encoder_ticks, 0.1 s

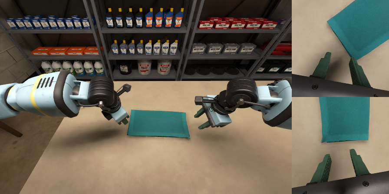R joints 106 60 -89 121 -98 73 -36, 452 -233 911, 14 20 -97, 98 10 16, 42. L joints 108 36 -93 116 -108 78 31, 471 106 908, 22 -11 -97, -76 -64 -9, 42. Torso joints 428. Base. Head 0 46. Camera 183 0 1339, 70 0 -72, 0 -100 0
3250,2734,1036,3421,927,2876,1638,42,3282,2463,995,3365,818,2937,2396,42,428,0,0,2048,2049,2569

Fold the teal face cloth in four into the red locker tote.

3268,2719,1025,3409,937,2886,1747,42,3280,2454,1007,3344,839,2945,2433,42,427,0,0,2048,2049,2569
